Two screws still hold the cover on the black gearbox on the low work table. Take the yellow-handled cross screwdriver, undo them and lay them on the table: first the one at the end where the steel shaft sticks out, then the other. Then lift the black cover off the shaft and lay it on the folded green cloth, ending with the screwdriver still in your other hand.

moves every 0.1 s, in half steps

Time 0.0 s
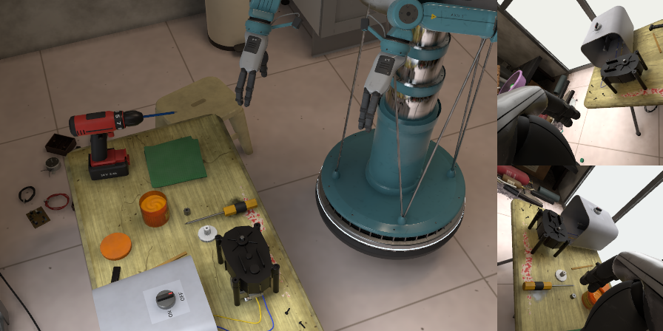C548 R496758551500600500458500409096t515488623i521606624m504606625e517674635 L563745515500600500542500591096t515512623i521394624m504394625e647696532

hold
R495494483500492500500t500506501i500494501m500494500 L500490490497506507500t500494501i500506501m500506500
R486484460500480500500t500511501i500489501m500488500 L500474474492514519500t500489501i500511501m500512500
R481478444500472500500t500511501i500488501m500488500 L500464462490518525500t500489501i500512501m500512500
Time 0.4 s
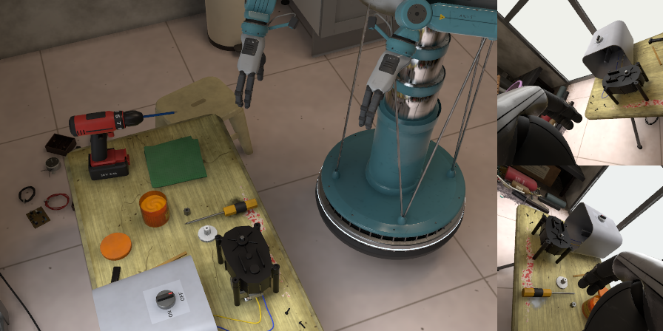C548 R494756545500600500466500406087t515496624i521597626m504598625e512673632 L563741511491600496548507587087t515504624i521403626m504402625e651696529

R479476440500470500500t500512500i500488500m500488500 L500462459490520528500t500488500i500512500m500512500
R478476441500470500500t500512500i500489500m500488500 L500462459489520530500t500488500i500511500m500512500
R480476442500468497500t500512500i500489500m500488500 L501462460489520530500t500489501i500506501m500504500
R481478441500468497500t500513500i500489500m500488500 L501462460489522530500t500498500i500501500m500501500
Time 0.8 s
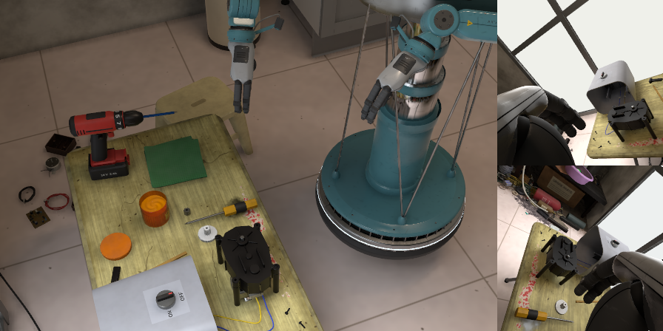C548 R490751532500600500489500401059t515510624i521583626m504584625e494668621 L562733502470595491557525578063t515491625i521414626m504413625e663693521

R478476441500470500500t500511500i500490500m500489500 L500464459487522528500t500498500i500501500m500501500
R478476441500470500500t500510499i500494499m500497499 L500464459489520527500t501484498i500511499m500507499
R478476441500470500500t500499500i500498500m500498500 L500462459490520528500t500499500i500500499m500503500e541476459
R478476441500470500500t500501500i500498500m500498500 L500462459489520530500t500495500i500504500m500504500e539476465
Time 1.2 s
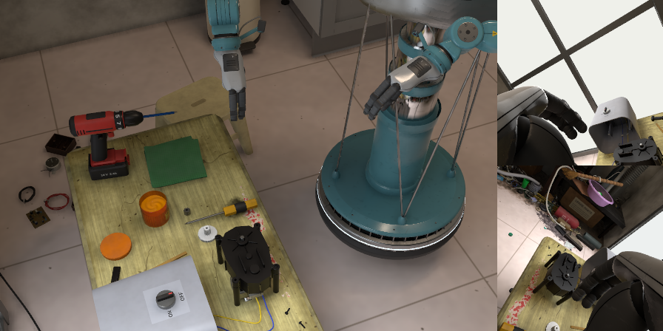C548 R485746520499600500511500401044t515518624i521576625m504577625e483662607 L561724493449586490561544566052t516484624i521418625m504417625e673689512

R481476441498470499500t501512498i500491499m500494499 L500464459489520530500t499508500i500496500m500499500
R481476441498470499500t500502500i500499500m500498500 L500464459489522530500i500498500m500499500
R481476441500470500500t501510499i500494499m500496500 L500464459490522528500
R486482453500476500500t499494501i500504501m500501501 L500464459490520528500
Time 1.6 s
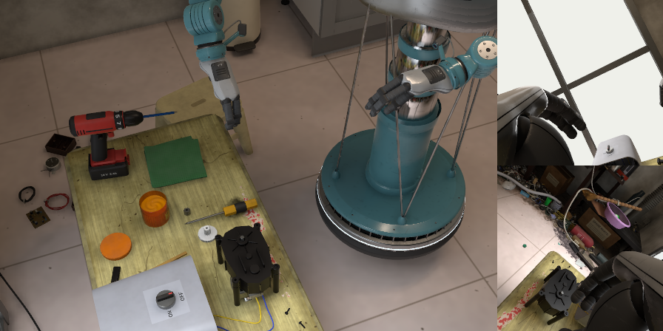C548 R481741507500600500532500405031t516525624i521570625m504573625e480662594 L561716485431572493559561552059t515490624i521416625m504416625e679685508

R495492478 L497464459489520530500
Rm500502500 L499466460489522530500
L499466460489522527500
R500500500t500499500 L501474470491514521500
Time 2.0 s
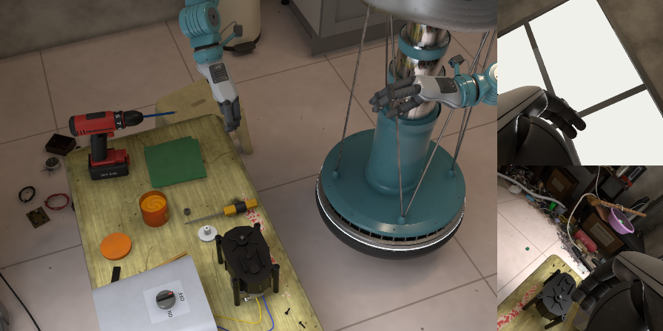C548 R481740506500600500535500406040t515519624i521574626m504574625e481663591 L560708476418557499552576538060t515490624i521416625m504416625e676689515

L501488486497506510500
hold
hold
L497500500
R500502500 L497502500
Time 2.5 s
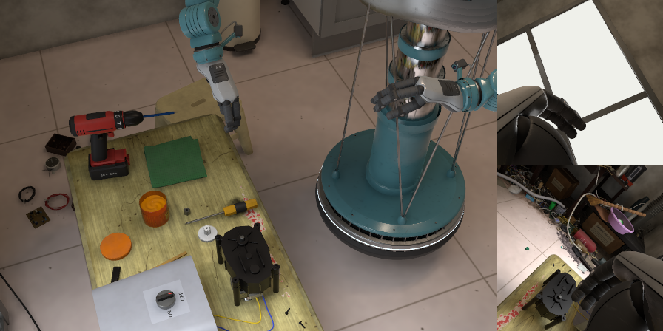C548 R481740506500600500535500406040t515519624i521574626m504574625e481663592 L560707475416555500551578537060t515490624i521416625m504416625e674690517

R500510500e504516501 L500508500e500510500
R500520500e504528501 L502518501e504518495
R502530501501500498500e503536503 L500530500e506526489
R500534500e500540503 L498536499e504532488
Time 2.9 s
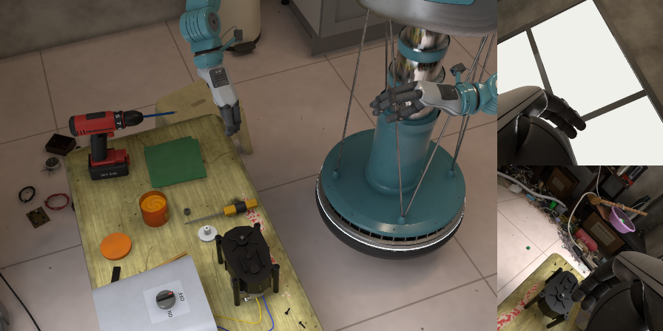C548 R481744506500600500535500406040t515519624i521574626m504574625e481668592 L560711475416555500551578537060t515490624i521416625m504416625e674693516

R500544500e500546500 L500544500e503538490
R500552500e501550498 L500550500e502542494
R500554500e501550498 L500552500e501544496
R500548500e500548500 L500548500e501542496
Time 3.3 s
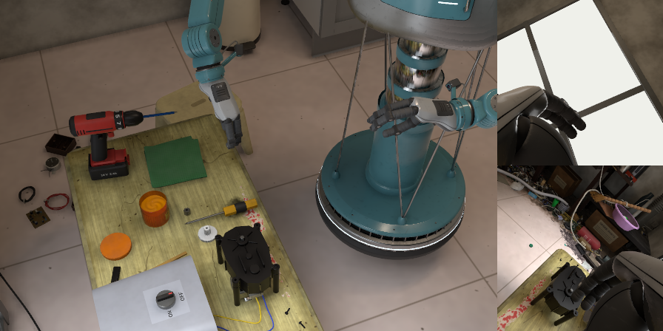C548 R481755506500600501535500406040t515519624i521574626m504574625e482678592 L560721475416555500551578537060t515490624i521416625m504416625e675702514

R500544500e497544500 L500544500e502540494
R500542500e497542500 L500542500e503540493
R499540502e494540501 L500540500e503540493
R499542502e494540501 L500540500e503540493
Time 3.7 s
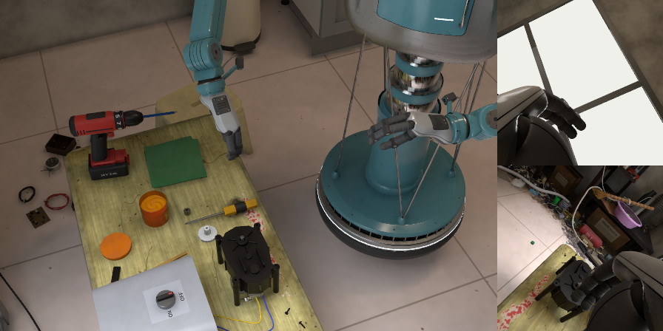C548 R481764506500600501535500406040t515519624i521574626m504574625e481687592 L560731475416555500551578537060t515490624i521416625m504416625e675711513

R500540500e494540501 L500540500e503540493
R501542498e496542499 L500544500e502542494
R500542500e494542501 L500542500e502542494
R500544500e494542501 L500544500e502542494
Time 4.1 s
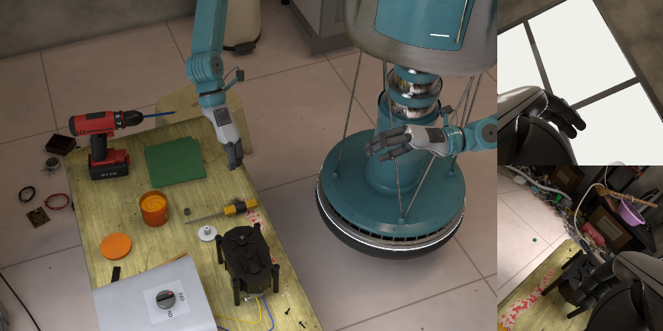C548 R481773506500600500535500406040t515519624i521574626m504574625e480696592 L560740475416555500551578537060t515490624i521416625m504416625e676720512

R500544500e496542499 L500544500e502542494
R500542500e494540501 L500542500e502542494
R500542500e493540499 L500542500e502542494
R500544500e494540498 L500544500e502542494
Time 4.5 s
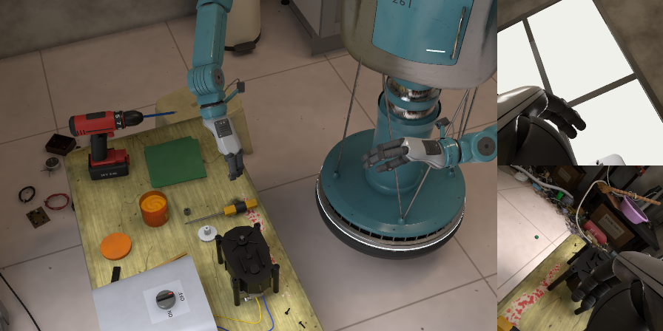C548 R481783506500600500535500406040t515519624i521574626m504574625e479705592 L560749475416555500551578537060t515490624i521416625m504416625e677729510

R500542500e493538499 L500542500e502540494
R500540500e493538499 L500540500e502540494
R499540502e493538499 L500540500e502540494
R500542500e493538499 L500542500e501540496
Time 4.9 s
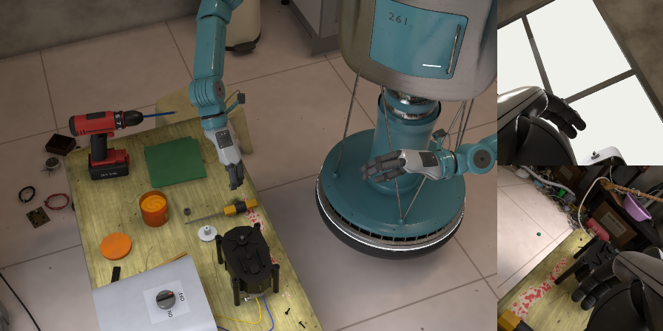C548 R481792506500600501535500406040t515519624i521574626m504574625e477713592 L560758475416555500551578537060t515490624i521416625m504416625e677737509

R500540500e493536499 L500540500e502540494
R500540500e493538499 L500540500e502540494
R500540500e491536498 L500540500e502540494
R500540500e491536498 L500540500e502540494
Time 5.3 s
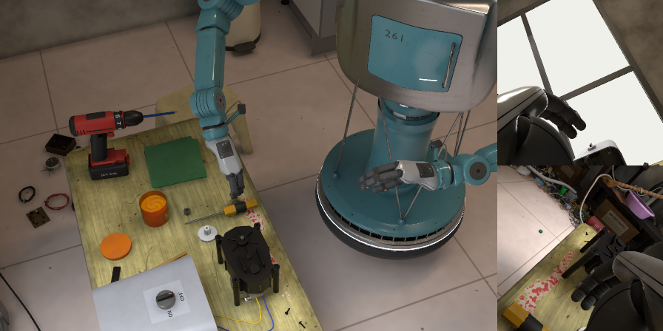C548 R481800506500600500535500406040t515519624i521574626m504574625e476721592 L560767475416555500551578537060t515490624i521416625m504416625e678746508

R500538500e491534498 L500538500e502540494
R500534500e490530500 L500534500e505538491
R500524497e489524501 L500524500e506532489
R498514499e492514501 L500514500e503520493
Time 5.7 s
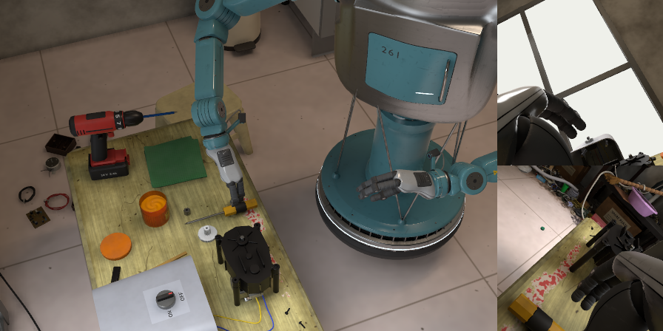C548 R481807506500600500535500406040t515519624i521574626m504574625e474727591 L560774475417555500551578537060t515490624i521416625m504416625e679754506

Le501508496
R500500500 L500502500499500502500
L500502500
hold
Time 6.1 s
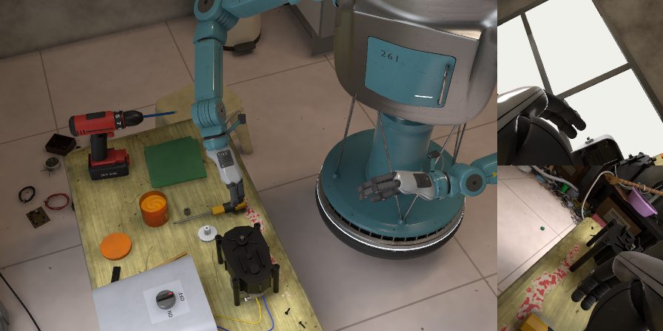C548 R481807506500600500535500406040t515519624i521574626m504574625e473728591 L560774475416554499550578536060t515490624i521416625m504416625e679755506

hold
R486520499
R470538499499502502500
R466546498
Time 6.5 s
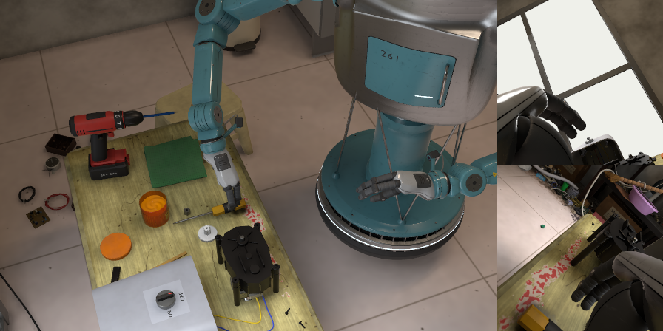C548 R478811506500600500534500406040t515519624i521574626m504574625e474730590 L560774475416554499551578536060t515490624i521416625m504416625e679755506

R471546497
R483542499
R493536499
R499534502
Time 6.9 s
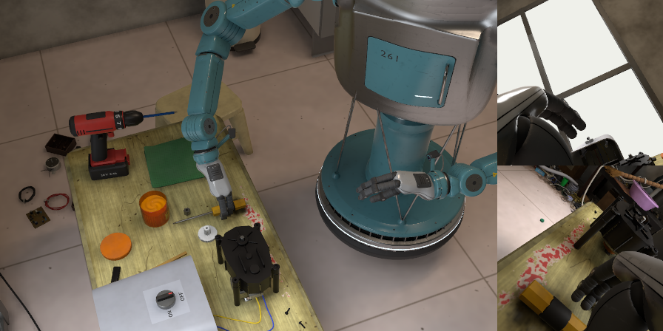C548 R474820505500600500534500406040t515519624i521574626m504574625e477736587 L560774475416554499551578536060t515490624i521416625m504416625e679755506

R500532500
R500520500
hold
Ri500501500
hold
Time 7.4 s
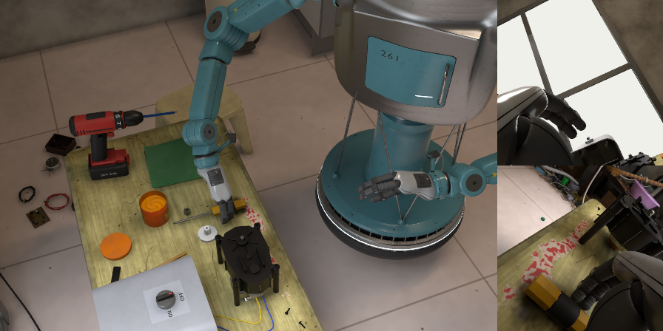C548 R474824505500600500534500406040t515519624i521573625m504574625e479738585 L560774475416554499550578536060t515490624i521416625m504416625e679755506

Rt500503500i500497500m500497500
Rt500505500i500495500m500495500
R499504502
Rt500505500i500494500m500495500
Rt500504500i500494500m500495500
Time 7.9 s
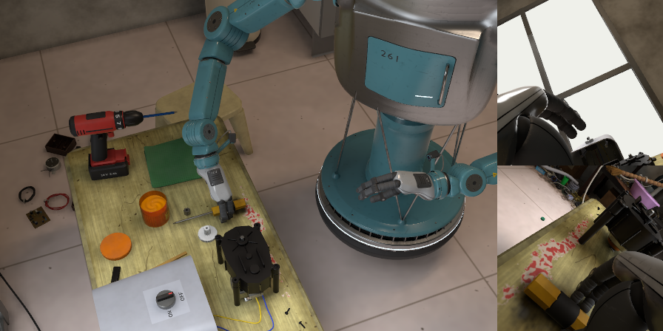C548 R473824505500600499534500406032t515523624i521570626m504569625e479738585 L560774475416554499550578536060t515490624i521416625m504416625e679755506

Rt500504500i500494500m500495500
Rt500504500i500493499m500495500
Rt500504500i500492499m500495500
Rt500505500i500493499m500499500
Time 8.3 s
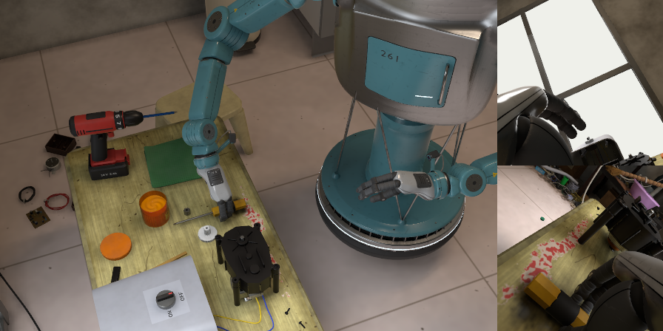C548 R473824505500600499534500406023t516526624i522564625m504564626e479738585 L560774475416554499550578536060t515490624i521416625m504416625e679755506

Rt500501500i499499500
Rt500509498i499495499m500497499
Rt501516496i499491497m500494498
Rt502520494i499488496m500493497
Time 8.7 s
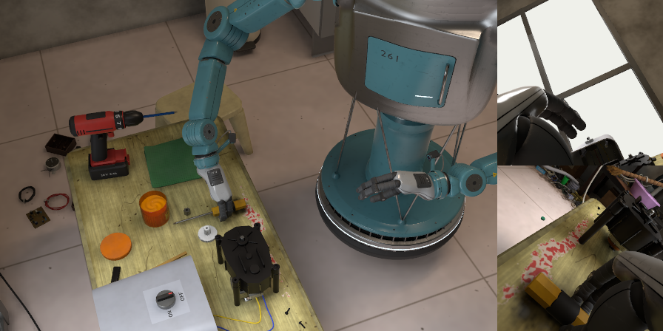C548 R473824505500600500534500406020t515528624i521563625m504563625e479738585 L560774475416554499550578536060t515490624i521416625m504416625e679755506

hold
Rt502520494i499487496m500492498
R502498501i500487496m501492498 L497500500499502502500
R502482501 L489496501497508510500
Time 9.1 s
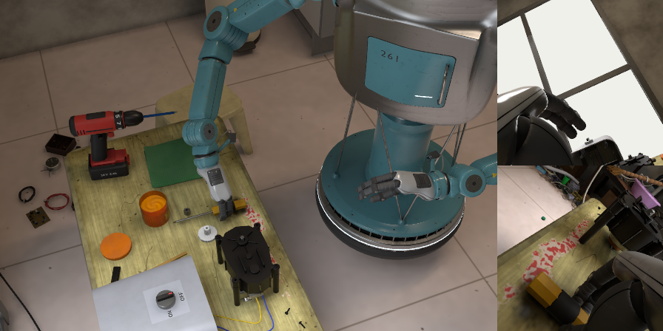C548 R474823506500600500534500406019t516528624i521562625m504562626e479738585 L559774475415553500550579535060t515490624i521416625m504416625e679755506

R500460500 L478492502493514518500
R500442500 L475490503492516522500
R502434501 L475492503491514521500
R500426500 L473492504491514521500
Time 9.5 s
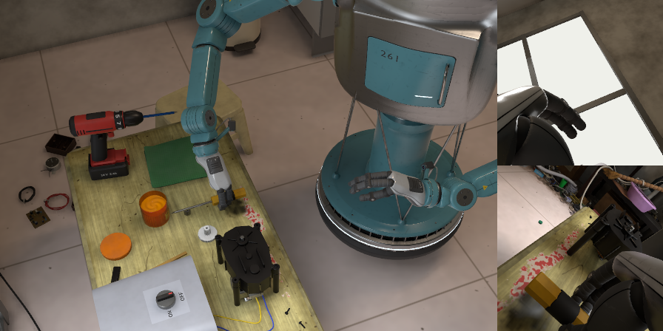C548 R474811506499600500534500406019t516528624i522562625m505562626e474731589 L554772476408540507540588525060t515490624i521416625m504416625e672758503

R498420499 L473492504494516521500
R500418500 L475492503494516521500
R504418498 L475492503491516521500
R512420492500496497500 L475492503491516521500
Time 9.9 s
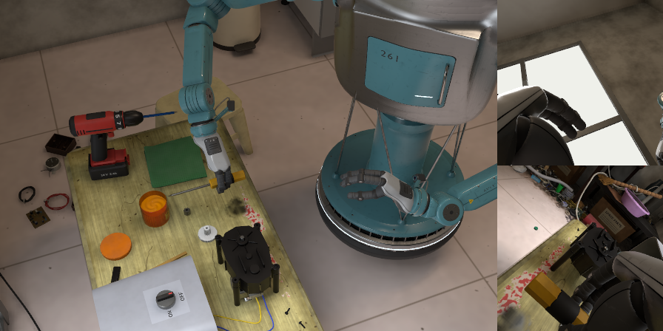C548 R474793505499600500534500406019t516528624i522562625m505562626e469719593 L548769477405526516528595515060t515490624i521416625m504416625e663760499

R522426482500490497500 L473492501492516519500
R537440470500482500500 L473492501492516519500
R548450459500476500500 L472492503491516521500
R555458454500474500500 L473492504492516522500
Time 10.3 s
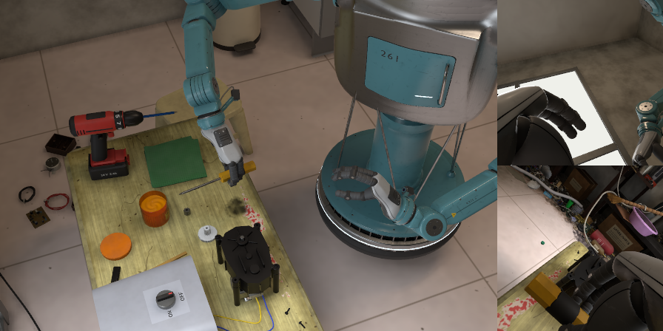C548 R482781498500600500547500412019t516528624i522562625m505562626e467717589 L542767478404512526514599506060t515490624i521416625m504416625e651761494

R556460453500474500500 L472492503494516521500
R556460453500474500500 L473492501492514519500
R555460454500472500500 L476494501492512517500
R555458454500472497500 L486496502495508509500
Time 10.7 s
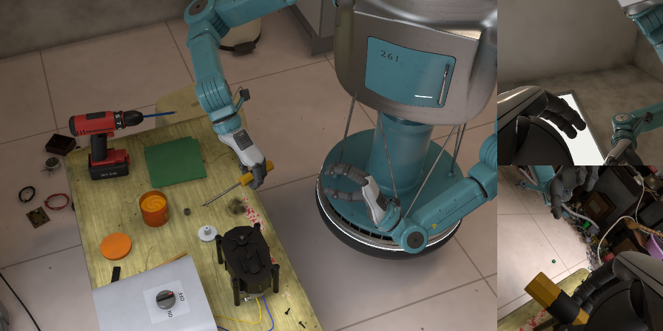C548 R494772489499600500564500423019t516528624i522562625m505562626e468725578 L537765479406500535501600500060t515490624i521416625m504416625e637760490

R558458454500474497500
R558460454500474500500
R548466459500478500500 L500500500500500500500
R526480477500488500500
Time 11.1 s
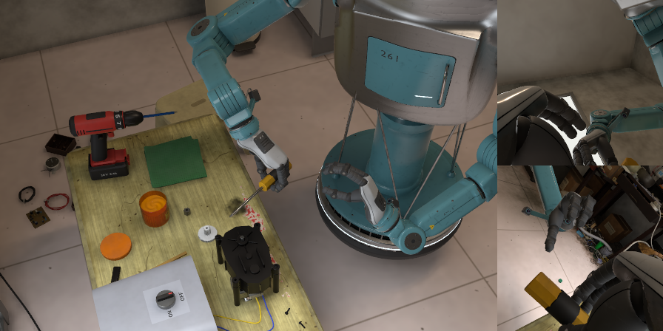C548 R505764480500600500576500435019t516528624i522562625m505562626e470730562 L537765479407500536500600500060t515490624i521416625m504416625e636759489

R508492493
hold
hold
L472502513500502500500t500495500i500504500m500504500
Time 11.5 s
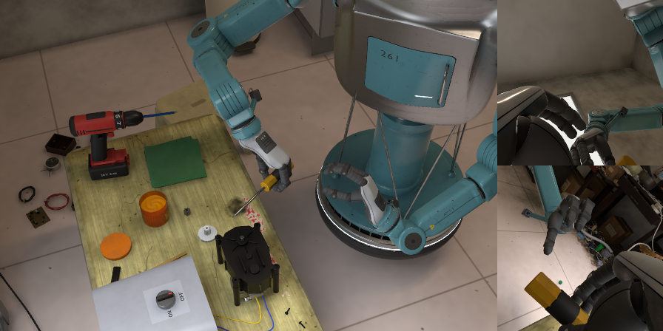C548 R506764480500600500576500435019t516528624i522562625m505562626e470730561 L537765479407500536500600500060t515490624i521416625m504416625e636759489

R500500500 L443502526t500494500i500505500m500505500
L431500532500502500500i500505500m500505500
L438500529t500496500i500505500m500505500
L447500524t500501500i500501500m500500501e450484495
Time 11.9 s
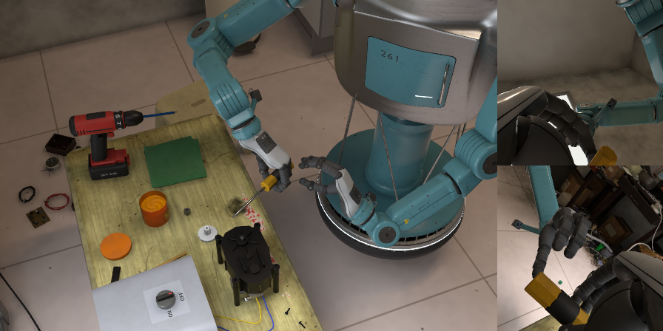C548 R506764479500600500576500435019t516528624i522562625m505562626e470730561 L523765486407500537500600501047t515484624i521422625m504422625e623758491

L455500518t501490499i500506499m500503499e458480489
L459500516t500499500i500502500m500502500e458480492
L463502517t500492499i500506499m500504499e458482497
L477502510t501480496i500514498m500509499e474490500
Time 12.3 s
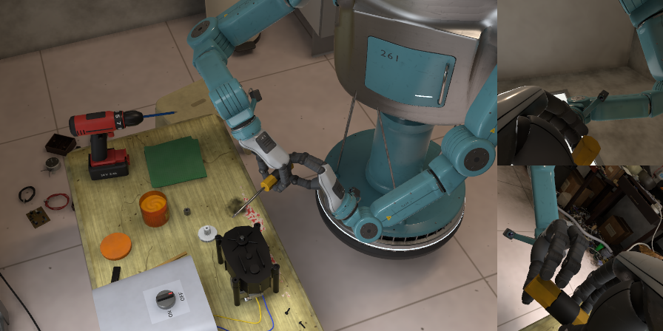C548 R506764479500600500576500435019t516528624i522562625m505562626e470730561 L515765489407500537500600501038t515479624i521427625m504425625e614753489

Lt500501500i500499500m500501500
Li500495501
L500500500500502500500t499513502i500491501m500496501
L500500500t500506501i500497501
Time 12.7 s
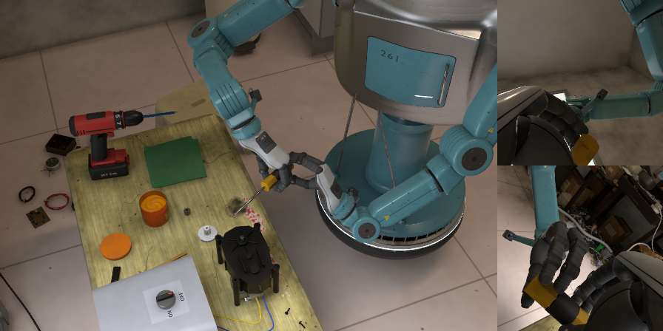C548 R506764479500600500576500435019t516528624i522562625m505562626e470730561 L514765489407500538500600500041t515481624i521424625m504425625e612753489

hold
Lt500496500i500502500m500503500
Lt500494500i500506500m500505500
Lt500494500m500505500
Lt500495500i500505500m500505500
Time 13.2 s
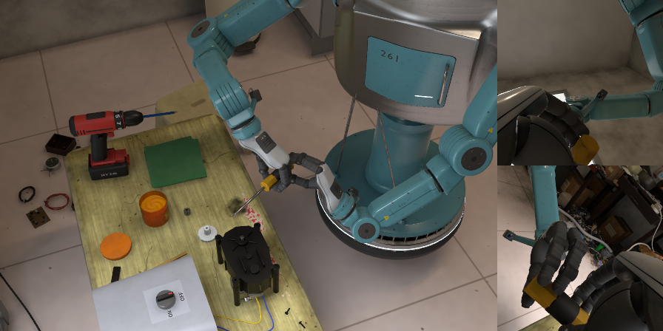C548 R506764479500600500576500435019t516528624i522562625m505562626e470730561 L514765489407500538500600500033t515477624i521429626m504429625e612753489

Lt500496500i500506500m500505500
Lt500496500i500506500m500505500
Lt500496500i500506500m500505500
Lt500496500i500506500m500501500
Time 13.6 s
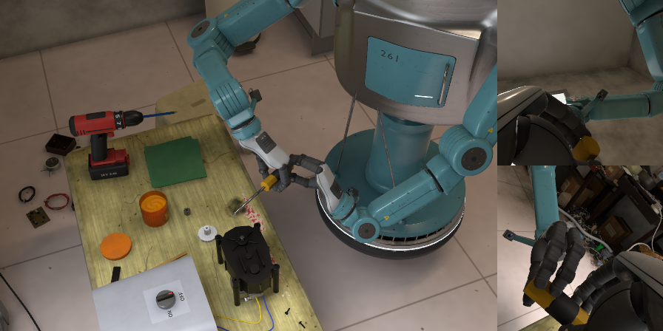C548 R506764479500600500576500435019t516528624i522562625m505562626e470730561 L514765489407500538500600500024t515473624i521435626m504434626e612753489

Lt500501500i500506500
Lt500491498i500506498m500504499
Lt501481494i499511495m500507497
Lt503472490i499515493m500509496
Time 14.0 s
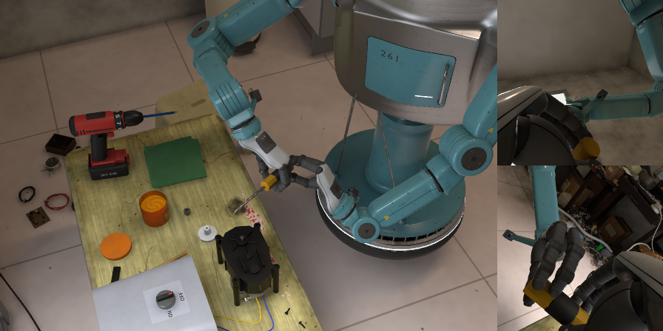C548 R506764479500600500576500435019t516528624i522562625m505562625e470730561 L514765489407500538500600500020t515472624i521438625m504435625e612753489

hold
R500500500500498500500 Lt502482495i499511497m500507498
Lt502483495
hold
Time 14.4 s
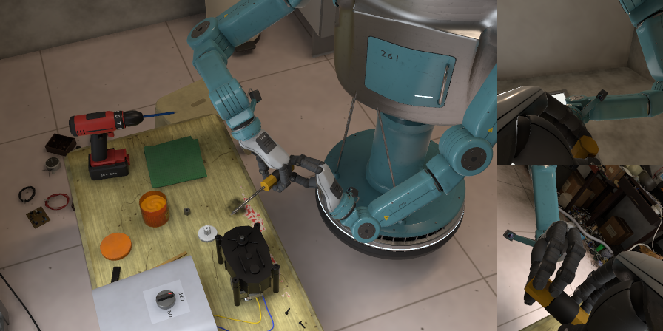C548 R506764479500600500577500436019t516528625i522562625m505562625e470730561 L514765489407500538500600500019t515471624i521438625m504435625e612753489

Rt500521493i499488496
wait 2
Rt500510497i500494498m500497498
Rt500499500i501500500m500499500
Ri500501500m500501500
